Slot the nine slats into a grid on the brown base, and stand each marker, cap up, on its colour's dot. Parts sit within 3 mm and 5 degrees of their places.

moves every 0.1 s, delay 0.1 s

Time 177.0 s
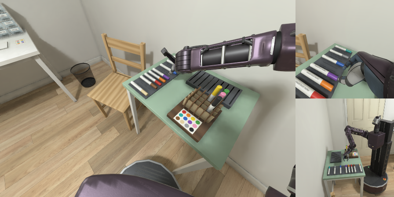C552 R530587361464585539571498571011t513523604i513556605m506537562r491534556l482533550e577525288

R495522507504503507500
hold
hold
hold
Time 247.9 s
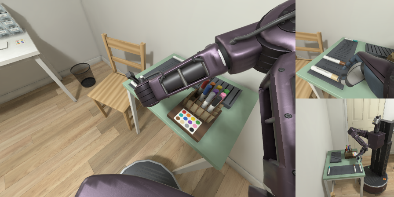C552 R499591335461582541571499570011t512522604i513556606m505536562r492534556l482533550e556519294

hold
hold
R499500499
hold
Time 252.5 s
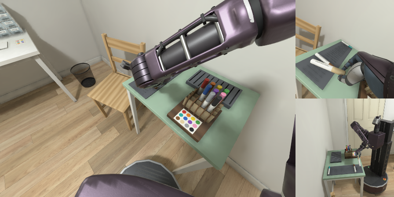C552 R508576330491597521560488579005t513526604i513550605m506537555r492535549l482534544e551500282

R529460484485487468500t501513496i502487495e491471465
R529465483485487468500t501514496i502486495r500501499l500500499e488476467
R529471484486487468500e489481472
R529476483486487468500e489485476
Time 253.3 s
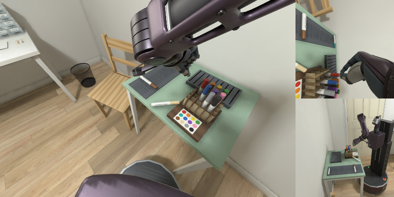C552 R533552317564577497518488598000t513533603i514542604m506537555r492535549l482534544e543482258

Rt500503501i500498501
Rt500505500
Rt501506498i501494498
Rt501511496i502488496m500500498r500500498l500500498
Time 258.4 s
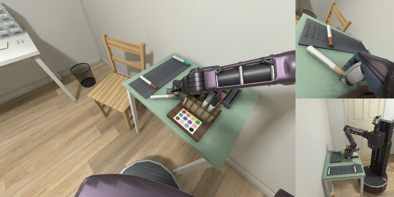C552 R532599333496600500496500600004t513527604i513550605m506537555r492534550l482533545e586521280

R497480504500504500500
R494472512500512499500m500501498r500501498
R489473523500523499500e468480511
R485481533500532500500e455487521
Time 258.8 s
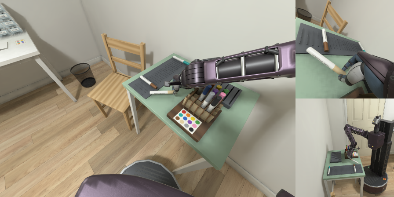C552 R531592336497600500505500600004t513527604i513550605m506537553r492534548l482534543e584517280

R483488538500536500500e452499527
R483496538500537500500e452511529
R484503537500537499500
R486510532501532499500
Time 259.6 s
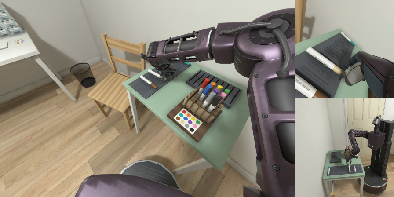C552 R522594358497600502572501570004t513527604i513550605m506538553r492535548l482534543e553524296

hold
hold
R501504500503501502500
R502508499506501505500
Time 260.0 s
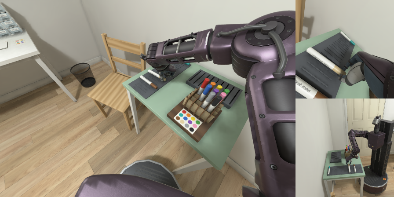C552 R522595358497600503572500569004t513527604i513550605m506538553r492535548l482534543e553525297

R502510499505501505500
R501508499t502510497i502491497r500501499l500501500
Rt500504499i500497499r500501500l500501500
Rt500499500i500501500r500499500l500499500
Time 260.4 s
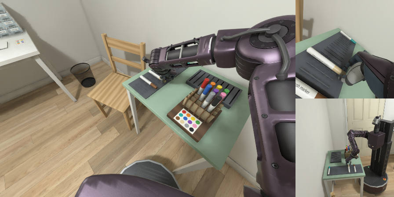C552 R522598358493599508573500568005t513526604i513550605m506538553r492535547l482535543e555526297

Rt500497500i500503500r500499500l500499500
Rt500496500i500504500
hold
Ri500503500m500499503r500500502l500500501
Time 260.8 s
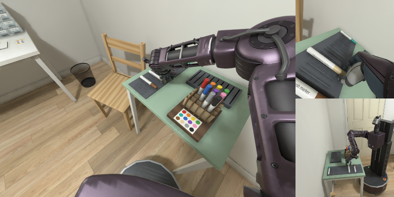C552 R523598358493599508573500568010t513523604i513554605m506538553r492534548l482534543e555526297

Rt500499500m500499506r499501504l500499504
Rt500499500i500502500m500499506r500499505
Rm500500505r500500502
Rm499500504r500500502l500500501
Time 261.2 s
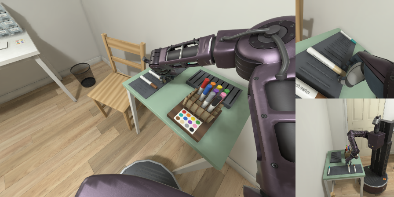C552 R522598358493599508573500568012t513522604i513557605m506536559r492534552l482533547e555526297

Rm500500502r500500502l501500501
Rm500500502l501500501
Rr500500502l500500501
R500499499502500502500l500500502
R500499498506500505500
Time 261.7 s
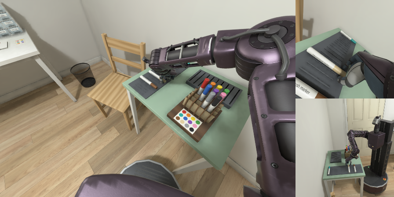C552 R523598358492599508573500568013t513521604i513557605m506536562r492534555l482533549e556526297

R501498497511500510500r500500501
R502499496516500514500e535508493
R502499496519500517500e542517492
R502502496519499518500e540521492
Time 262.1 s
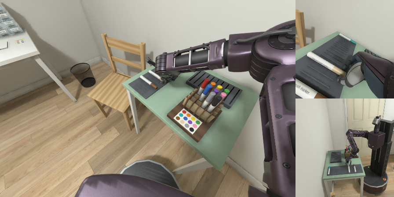C552 R523598358479595523573499568013t513521604i513557605m506536562r492534555l482533550e562526295

R501503497517499517500e533522492
R500503497514499513500e527526494
R499503497509500509500t500504500i499497500
hold
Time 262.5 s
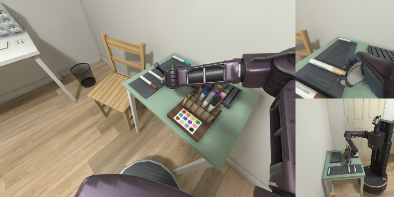C552 R523598357461583541572500569013t513521604i513557605m506536562r492534556l482533550e575535293

Rt500504500i500496500
Rt500503500i501496500
Rt500503500i501496500
Rt500503500i500496500
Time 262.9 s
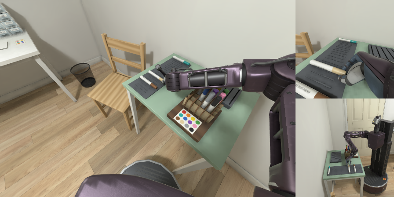C552 R523599357459581543572500569006t513526604i513553605m506536562r492534556l482533550e578538292

Rt500502499i500498499
Rt501507498i501493498m500500498r500500498l500500499
Rt501513496i502488496m500500497l501500498
Rt501514495i502487495r500500497
Rt501514495i502487495m500500497l501500498
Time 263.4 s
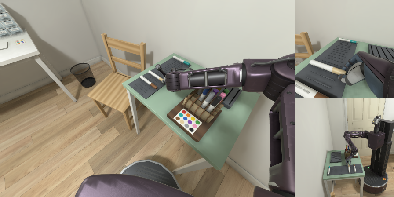C552 R523599357459581542572500569004t513527604i513551605m506536561r492534554l482533549e578538292

Rr500500498l500500498
Rm500500497r500500498l500500498
Rr500500498l500500498
hold
R499497500m500500497r500500498l500501498
R500486499500500499500
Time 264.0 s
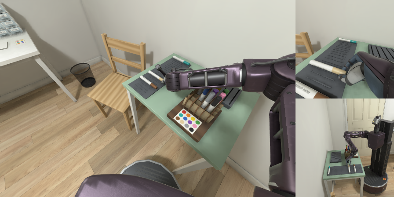C552 R523599357459581542572500569003t513528604i513551605m506537556r492534550l482533545e577538292

R501472496499499496500
R504458487495495488500m500501499r499501498l500501499
R507450478491491479500
R508447470488488472500e488435477
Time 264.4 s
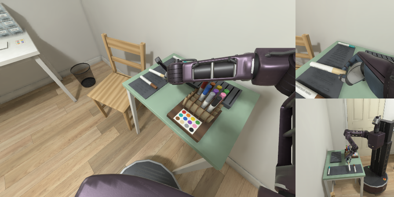C552 R525586353468588536568495573004t513528604i513551605m506537553r491535548l482534543e578526288

R509448467486487470500e479430472
R510451467486487469500e472431467
R510455467485487468500e469439465
R510460467486487468500e469449466
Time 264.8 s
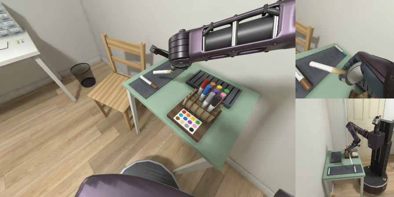C552 R529570342496598520553485583004t512528604i513551605m506537553r491535548l482534543e572507281

R510464466485488468500e473461469
R510470466486488468500e478470473
R511475466485487468500e474472472
R511480466485487468500e473475472
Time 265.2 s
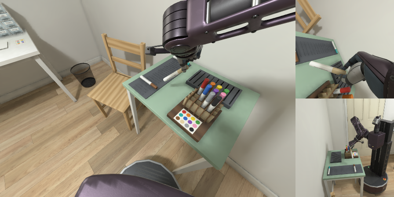C552 R534557330534594505532483593004t512528604i513551605m506537553r491535548l482534543e562491269

R511483466486488469500e477480475
R512487466486488469500e477483475
R516491469487488471500e477484474
R521500477490492479500e488490481
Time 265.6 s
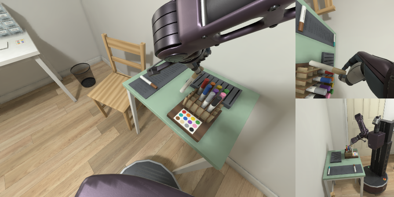C552 R540550317568573499511492599004t512528604i513551605m506537553r491535548l482534543e554483259

R523507486494496488500e502497492
R517508495e507500499
hold
R500501500500500500500
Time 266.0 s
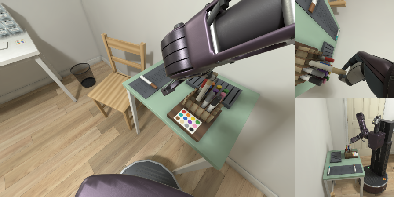C552 R548552312578562498504498600004t512528604i513551605m506537553r491535548l482534543e552481254

hold
hold
R500500500500500499500
R502500500500500497500
R502501500501500496500
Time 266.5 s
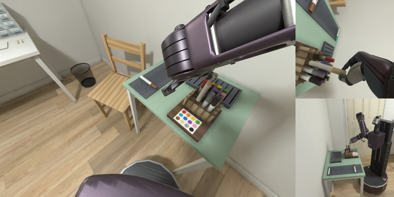C552 R548552312579562498504498600004t512528604i513551605m506537553r491535548l482534543e552481254

R501503500
R500505500
R500507500
R499507500
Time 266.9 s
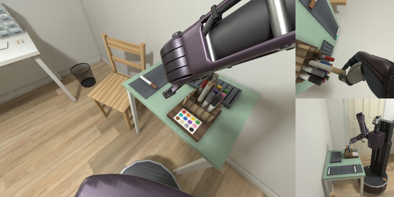C552 R549553312581559499504497600004t512528604i513551605m506537553r491535548l482534543e551481255

R499506501
R499506500
R499506500
R499507500
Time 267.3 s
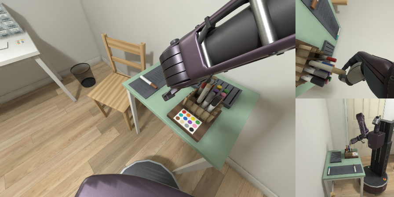C552 R549555312580559499504497600004t512528604i513551605m506537553r491535548l482534543e550482257

R499507500
R499505500
hold
hold
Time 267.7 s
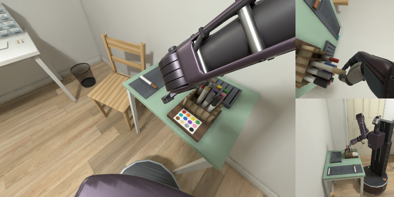C552 R549558312580559499504497600004t512528604i513551605m506537553r491535548l482534543e549482259

hold
R499508500
R499516500
R499521499
R498521499
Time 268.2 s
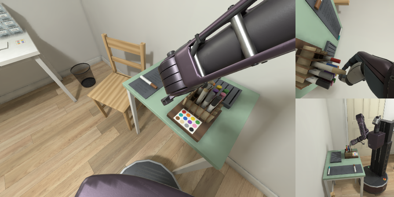C552 R549561312580559499504497600004t512528604i513551605m506537553r491535548l482534543e548484263

R498518499
R499513500
R499509500
R500506500t502510497i502490497m500500499r500501499l500501500e502505507
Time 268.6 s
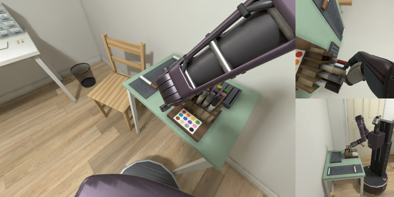C552 R549567312581559499504497600004t512528604i513551605m506537553r491535548l482534543e546486266

R499504500t501503499i501497499m500500499r500501500l500501500e503504505
Rt500499500i500501500m500500501r500499500l500499500e503502503
Rt500497500i499502500m500500501r500499500l500499500
Rt500498500
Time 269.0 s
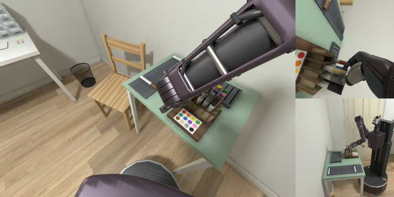C552 R549569312580559499504497600005t512527604i513552605m506537553r491535548l482535543e547488268

Ri500501500
Rm500500501r500500501l501500501
Rt500499500i500502500m500498503r500500503l501498502
Rm500498504r500501504l501499504
Rt500498500m499500506r500499505
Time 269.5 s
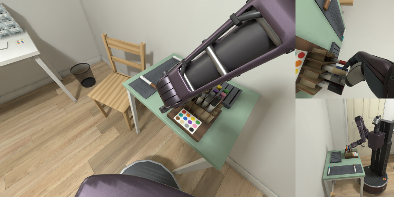C552 R549569312580559499504497600008t512524604i513555605m506536556r492534550l482533545e547488269

Rr500499504l500500502
Rt501499501l500500501
R498493500m500500502r500500502l500500501e498496493
R495483502500501501500m500500502l500500501e497490484
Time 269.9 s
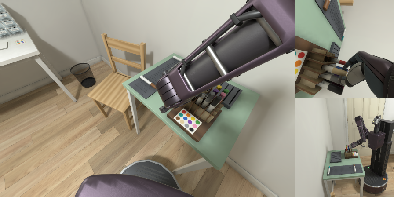C552 R549569312580559499504497600011t512523604i513556605m505537560r492533554l482533547e547488269

R496476514503503507500l500500501e507490483
R501479533507506516500l500500501
R509485549511509524500l501500501
R514489557512511528500l501500501
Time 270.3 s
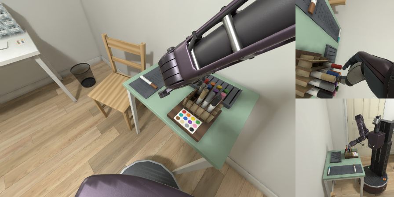C552 R548562320572569498510492599011t513523605i513556605m505536562r492534555l482533549e550485264

R515492558513511528500e547525516
R515495558513511528500l500500501e547532520
R515501558514511529500
R515506559514511529500e534539523
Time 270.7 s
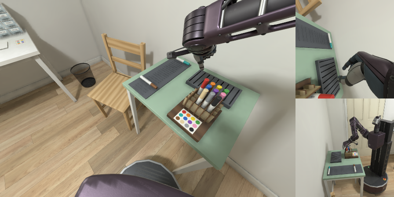C552 R553560344538592503531484594011t513523605i513556605m505536562r492534555l482533550e569496271

R515513558514511529500e530543524
R515519557513511528500
R514525555513511528500
R513530553513511527500
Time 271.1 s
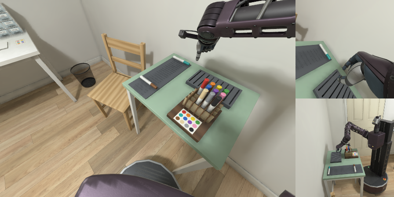C552 R557565363508599513548484586011t513523605i513556605m505536562r492534555l482533550e577508278

R512534552513511527500
R512536550513511526500e500547523
R511538550513510525500e493549523
R509538548512509524500
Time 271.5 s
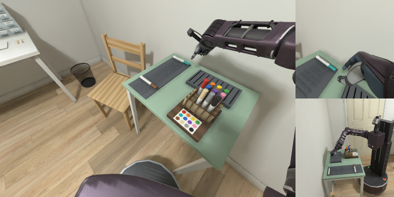C552 R562579385474591531566493575011t513523605i513556605m505536562r492534555l482533550e578530289

R508537539510508520500
R505535526507506513500
R502526513505503507500
R499514505
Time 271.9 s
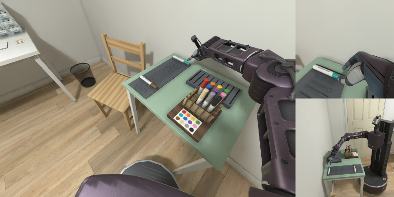C552 R564590396460582541572500570011t513523605i513556605m505536562r492534555l482533550e574543294

R498504501501501501500
hold
hold
hold
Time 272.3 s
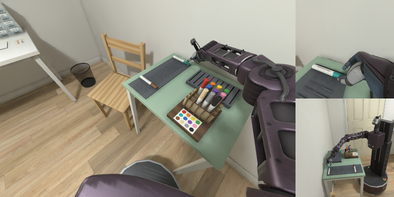C552 R564593397459581543573500569011t513523605i513556605m505536562r492534555l482533550e573547295

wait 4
R499505499
R499511499
R499515499
R498513500
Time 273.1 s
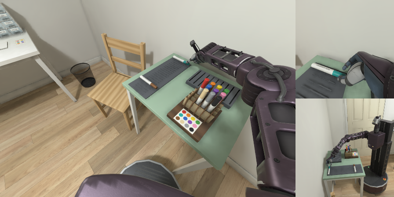C552 R564595397460581543573500569011t513523605i513556605m505536562r492534555l482533550e573548296

R498508499
hold
R499500499
Rt500506500i500496500
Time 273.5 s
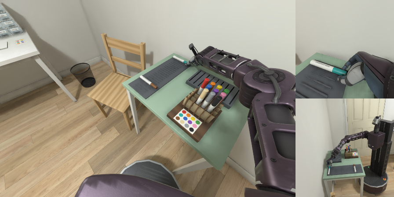C552 R564598397460581543573500569011t513523605i513556605m505536562r492534555l482533550e573550296

hold
Rt499506500i500496500
Rt500501499i500499500
Rt501506498i501494498
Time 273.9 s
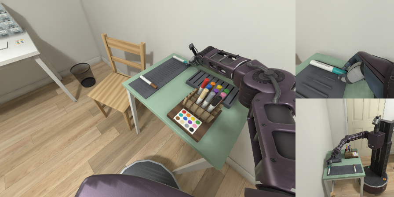C552 R564598397459581543573500569005t513527605i513553606m505536562r492534555l482533550e573550296

Rt501512496i502489496m500500497r500500498l500500498
Rt501516495i502485495l501500498
Rr500500497
Rm500500497l501500498
